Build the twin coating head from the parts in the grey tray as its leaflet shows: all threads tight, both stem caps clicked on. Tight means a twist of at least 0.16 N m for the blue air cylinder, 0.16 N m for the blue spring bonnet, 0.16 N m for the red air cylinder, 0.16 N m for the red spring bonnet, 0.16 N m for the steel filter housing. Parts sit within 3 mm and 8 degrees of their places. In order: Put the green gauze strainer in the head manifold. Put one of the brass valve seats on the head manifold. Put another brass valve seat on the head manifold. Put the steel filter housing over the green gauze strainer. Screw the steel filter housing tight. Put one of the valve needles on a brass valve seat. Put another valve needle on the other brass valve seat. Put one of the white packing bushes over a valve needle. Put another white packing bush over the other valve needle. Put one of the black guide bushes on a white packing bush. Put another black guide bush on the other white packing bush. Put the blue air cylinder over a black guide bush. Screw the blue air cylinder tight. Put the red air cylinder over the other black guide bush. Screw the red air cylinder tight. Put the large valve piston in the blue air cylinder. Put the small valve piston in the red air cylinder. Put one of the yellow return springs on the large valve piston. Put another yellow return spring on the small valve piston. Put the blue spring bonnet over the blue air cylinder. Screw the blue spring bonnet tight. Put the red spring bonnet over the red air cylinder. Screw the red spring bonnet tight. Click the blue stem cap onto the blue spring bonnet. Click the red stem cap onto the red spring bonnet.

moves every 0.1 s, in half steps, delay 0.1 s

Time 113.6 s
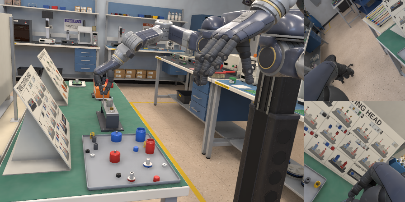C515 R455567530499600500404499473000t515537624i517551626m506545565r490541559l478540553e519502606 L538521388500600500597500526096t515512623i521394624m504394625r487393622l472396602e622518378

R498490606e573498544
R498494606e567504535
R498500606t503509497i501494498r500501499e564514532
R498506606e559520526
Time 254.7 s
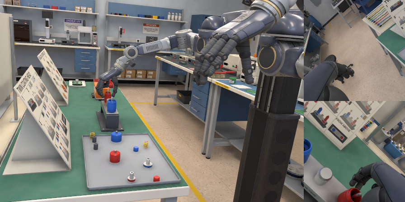C515 R453584583500600500411500454040t515519624i523574626m506574625r490540566l479539560e546511621 L538521388500600500597500526096t515512623i521394624m504394625r487393622l472396602e622518378

R502498502500422500500
R502500500500406500500
R502500500500398500500
R502500500500396500500
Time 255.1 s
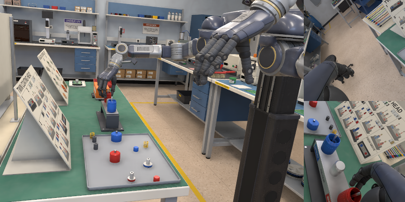C515 R453584583500600500453500411040t515519624i523574626m506574625r490540566l479539560e541528618 L538521388500600500597500526096t515512623i521394624m504394625r487393622l472396602e622518378

R502498500500394500500e393480443
R502498500502400500500e396466437
R500496500502420500500
R500496502502444500500
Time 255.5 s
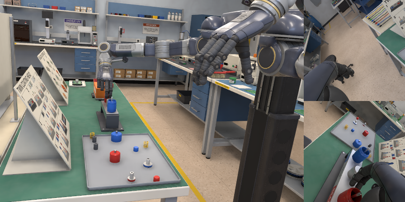C515 R453584583500600499526499403040t515519624i523574626m506574625r490540566l479539560e520526607 L537521388500600500597500526096t515512623i521394624m504394625r487393622l472396602e622518378

R502498502502472500500
hold
hold
R502498502
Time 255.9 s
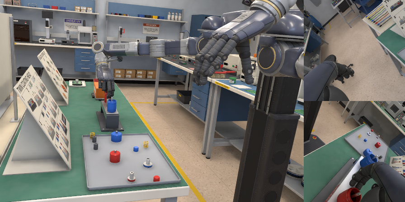C515 R454584583500600499543499410040t515519624i523574626m506574625r490540566l479539560e513524600 L538521388500600500597500526096t515512623i521394624m504394625r487393622l472396602e622518378

Rt500505500i500495500m500495500
hold
Ri500494500m500495500
Rt500504500i500494500m500495500
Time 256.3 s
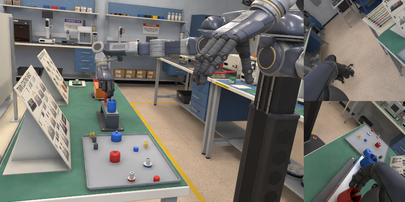C515 R453584583500600500543500410032t515523624i523570626m506570625r490540566l479539560e513524600 L538521388500600500597500526096t515512623i521394624m504394625r487393622l472396602e622518378

Rt500499500i500494500m500495500
Ri500499500m500495500
Rt501508498i500496498m500497498l500500499
Rt502521495i499491497m500493497r500500497l500500498
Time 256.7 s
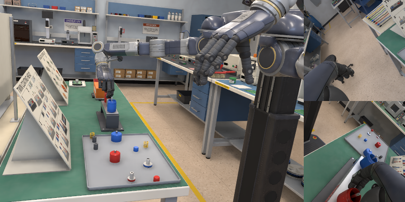C515 R454584583500600500543500410029t515522624i524566626m506566626r490540566l479539560e513524600 L538521388500600500597500526096t515512623i521394624m504394625r487393622l472396602e622518378

Rt503530491i498486496m500489495l501500497
Ri498486496m500488495r500500497
R502498500500506502500i498485495m500487494r500500497l501501497
R502498500500526502500r500500497
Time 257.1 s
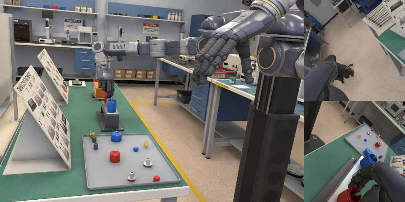C515 R453584583500600500542500409025t516526624i524566625m506566625r490540563l479539557e513524600 L538521388500600500597500526096t515512623i521394624m504394625r487393622l472396602e622518378

R504498499500550500500r500500497l500500498e548504541
R502500502500576500500m499487495r500500497l500500498
R502500502500594500500
R502498502500604500500e601512556
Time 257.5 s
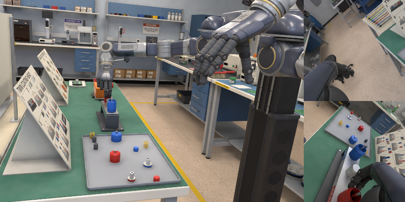C515 R453584583500600501500501400025t514526624i524565625m506566625r490540559l479540553e523525609 L538521388500600500597500526096t515512623i521394624m504394625r487393622l472396602e622518378

R502498500500604502500t504528490r500501498l500501498
R502500500500602502500e583484536
R502498500498596502500e566454529
R502498500498582502500r500501499l500501499
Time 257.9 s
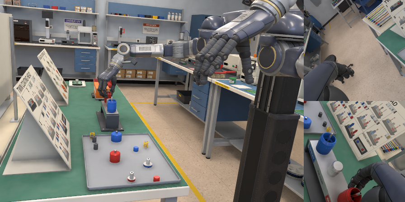C515 R453584583500600501430501428025t514526624i524565625m506566625r490541557l479541551e542525619 L538521388500600500597500526096t515512623i521394624m504394625r487393622l472396602e622518378

R502500500500568500500e516436509
R502500500500560500500
R502500500500558500500t506527491r499502499e491448497
R502500500500560500500e491478497
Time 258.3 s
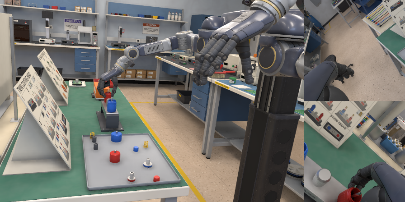C515 R453584583500600501404500471025t514526624i524565625m506566625r490542556l478541551e547512621 L538521388500600500597500526096t515512623i521394624m504394625r487393622l472396602e622518378

R502500500500560500500
R504500499500564500500
R502500500500576500500
R502500500500586500500
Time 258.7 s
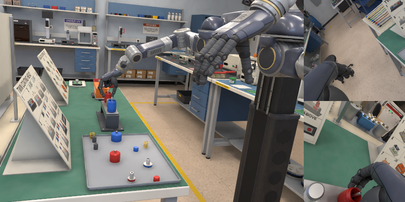C515 R453584583500600501401500517025t514526624i524565625m506566625r490543556l478541551e544509620 L538521388500600500597500526096t515512623i521394624m504394625r487393622l472396602e622518378

R502498500500578502500e442518480
R502500500500564500500
R502500500500562500500
R502500500500570500500t507528490e437516464
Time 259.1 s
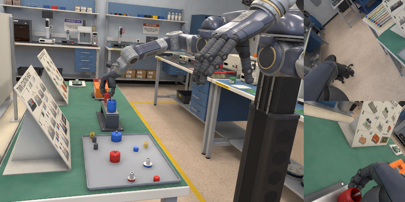C515 R453584583499600500424499565025t514526624i524565625m506566625r490543556l478541551e534514617 L538521388500600500597500526096t515512623i521394624m504394625r487393622l472396602e622518378

R502500502500572498500
R502500502500570498500
R504500501500566498500e451518464
R504498501500564498500t513527490m499485494
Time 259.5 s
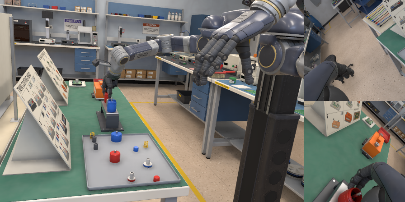C515 R453584583499600500466500594024t510527624i525564625m506567625r490543556l478541551e522518609 L538521388500600500596500526096t515512623i521394624m504394625r487393622l472396602e623518378

R504498501500562498500
R504500501500558498500e463514464
R506500501500554500500t517527490i496487496e466494467
R508500501500550500500e466484467
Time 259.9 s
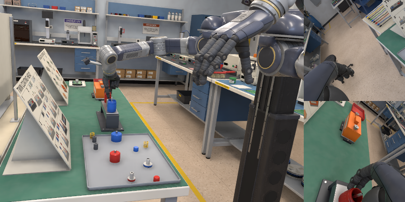C515 R453584583500600500508500600023t506528623i525563625m506567626r490543556l478541551e514521602 L537521388500600500597500526096t515512623i521394624m504394625r487393622l472396602e622518378

R502498500500544500500t520527490i496485495e471480471
R498500500500538500500e475478472
R494498501500524500500t520527490i496482494m500491496
hold
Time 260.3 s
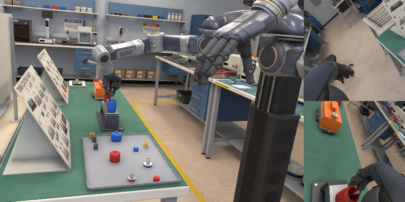C515 R455584583500600501537499593019t509529623i524566626m505560623r490543556l478541551e509517597 L538521388500600500597500526096t515512623i521394624m504394625r487393622l472396602e622518378

Rm501494497
R492498503498502502500
R500500502500500500500
hold
hold
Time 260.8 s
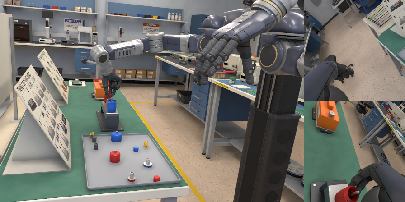C515 R455584583501600501538499592019t510529623i523566626m506560623r490543556l478541551e508517596 L538521388500600500597500526096t515512623i521394624m504394625r487393622l472396602e622517378

Ri497480493m499495498
R502500502500500500500
hold
Rm500498499
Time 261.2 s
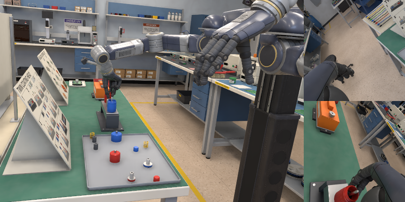C515 R456584582502600501538498593018t512530623i523567626m505558622r490543556l478541551e508516596 L538521388500600500597500526096t515512623i521394624m504394625r487393622l472396602e622518378

Rt514523491i499481493m500498499
R493500507
Rt512519493i499484494
Rt505508498i499493498m500501500
Rt499500500i499500500m500502501
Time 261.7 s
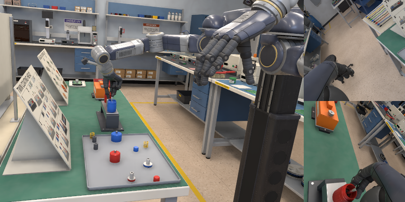C515 R456584582503600501538498592015t515530623i523567625m505554620r490543556l478541551e508517596 L538521387500600500597500526096t515512623i521394624m504394625r487393622l472396602e622518378

Rt500498500i499502500m500503501
Rt502498500i500503500m500504501
Rt503497500i500504500m500506501
Rt503492501i501507500m500515503r500498504l500499503
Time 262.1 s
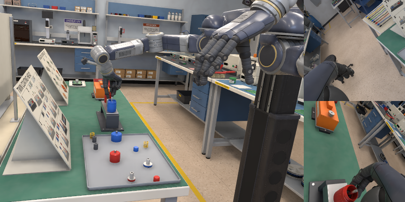C515 R456584582502600501539498592022t513527623i522570626m505557621r490543556l478541551e508517596 L538521388500600500597500526096t515512623i521394624m504394625r487393622l472396602e622518378

Rt503491501i501504500m501518503r500499504
Rm501513503r500498507l501498506
Rt500498500m501504501l501499504
Rt499501500i501499500r500500503l500500502
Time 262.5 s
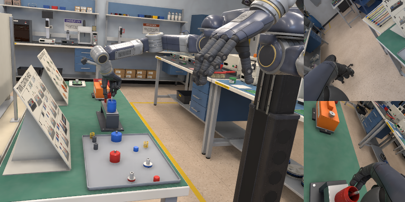C515 R455584583502600501538498592042t516518624i523575626m506575625r490541562l478539556e508517596 L537521388500600500597500526096t515512623i521394624m504394625r487393622l472396602e623518378

Rm500499500r500500502l500500502
Rr500500502
Rl501499502
Rr500500502
hold
R498488502499502504500l500500501
R492474503e495478497
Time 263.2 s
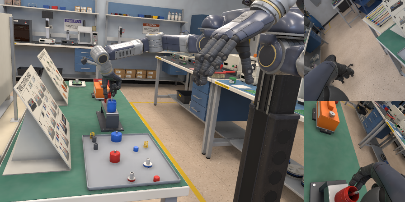C515 R455584583502600501538498592040t515519624i524574626m506574625r490541566l479539559e508517596 L538521388500600500597500526096t515512623i521394624m504394625r487393622l472396602e623518378

R492456503e495452495 Le500496500
R498442500e497436494
R502446500e499436492
R502458502e498448490
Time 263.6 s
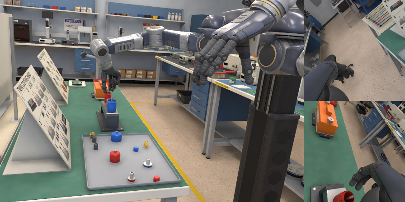C515 R454576583500600501539499592040t515519624i524574626m506574625r490541566l478539560e508508596 L538521388500600500597500526096t515512623i521394624m504394625r487393622l472396602e623517378

R502478502e501470494
hold
hold
hold
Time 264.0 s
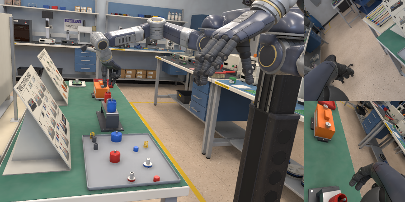C515 R454570583500600501539499592040t515519624i524574626m506574625r490541566l478539560e508500595 L538521388500600500597500526096t515512623i521394624m504394625r487393622l472396602e623517378

hold
Ri500501500
Rt500494501i499508501m499493497
Rt500484501i496519501m499479483
Rt500474500i493526499m500471462
Rt500475498i494522497m500480461
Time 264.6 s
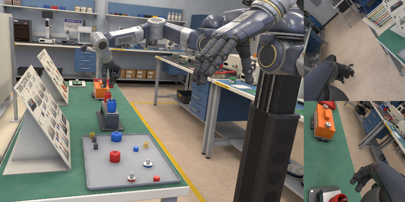C515 R454570583500600501539499592046t515513625i523583627m506564619r490541566l478539560e508500595 L538521388500600500597500526096t515512623i521394624m504394625r487393622l472396602e623517378

R502498500i495512497m501493471
Rm501498489
Rm501499494
hold
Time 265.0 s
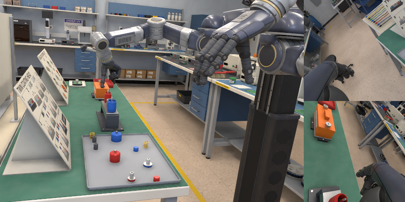C515 R454570583500600501539499592071t515489623i515605624m506544578r490541566l478539560e508500595 L538521388500600500597500526096t515512623i521394624m504394625r487393622l472396602e623517378

R504498497t500506501i500494501m500500497
R508492488500496500500t500511501i500489501e499484494
R515488471500488500500t500515501i500488501e501476494
R525488447498478500500t500512500i500487500
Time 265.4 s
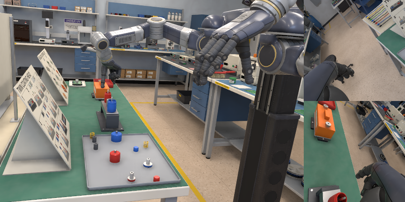C515 R454570582500600501538499593062t515494624i515598625m506543574r490541566l478539560e508499594 L538521388500600500597500526096t515512623i521394624m504394625r487393622l472396602e623517378

R532494428498470500500t500512500i500487500
R535498421500466500500t500513500i500487500
R535502421500464500500t500513500i500487500
R534504423500464500500t500511500i500488500
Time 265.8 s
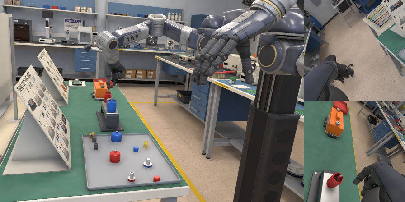C515 R460568568500600500518500598037t515511624i515582625m506543574r490541566l478539560e507496593 L538521388500600500597500526096t515512623i521394624m504394625r487393622l472396602e623517378

R532506428500464500500t500509500i500488500e483496474
R533506431500464498500t500508500i500496500e485488474
R531506434500464498500t500504500i500495500e485488472
R529508434500464500500t500504500e484484468
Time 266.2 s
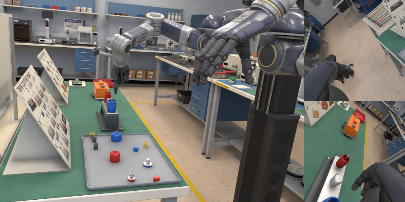C515 R467570551500600501490499600018t515523625i515568625m506543574r490541566l478539560e504495588 L538521388500600500597500526096t515512623i521394624m504394625r487393622l472396602e623517378

R530508436498464500500t500501500i500498500e484488464
R530508436498464500500t501511498i501490498m500500499r500500498l501501499e482500467
R528508438500464500500t500503499i500497499m500501500r500499500e482504465
R528510438500464498500t501510497i501490497m500500498r500500498l500500498e481506463
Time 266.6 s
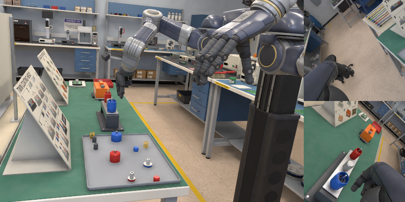C515 R473571537499600500464499593011t515528624i516564625m506543574r490541566l479539560e501493581 L538521388500600500597500526096t515512623i521394624m504394625r487393622l472396602e623517378

R528510440500464498500t499497501i499505501m500500501r500500501l500500501e483504462
R526510441498464500500e485504462
R526512441498462500500r500500501
R528510440500462500500
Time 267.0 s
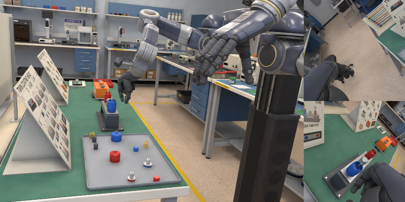C515 R479574523500600500440500580008t515531624i515563625m506543574r490540566l479539560e497494572 L538521388500600500597500526096t515512623i521394624m504394625r487393622l472396602e623517378

R528512440500464500500t500499500
R528512440500464500500e488506453
R526514441500464500500e490504453
R526514439498464500500e492508453
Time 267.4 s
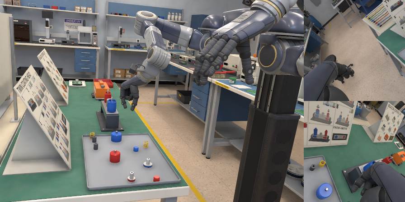C515 R485576509500600501420499560011t515529624i515565625m506543574r490540566l479539560e494496563 L538521388500600500597500526096t515512623i521394624m504394625r487393622l472396602e623517378

R528514438498464500500e492512455
R528516438498464500500e494512454
R528518438500464500500e494520454
R530518438500464500500e495528458
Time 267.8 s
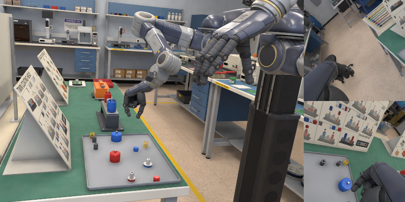C515 R490580495500600500407499536011t515529624i515565625m506543574r490540566l479539560e492498552 L538521388500600500597500526096t515512623i521394624m504394625r487393622l472396602e623517378

R530520436498464500500e497526458
R529524434498464498500e502520451
R529526434500464500500e502518451
R531530432500464500500e505520446
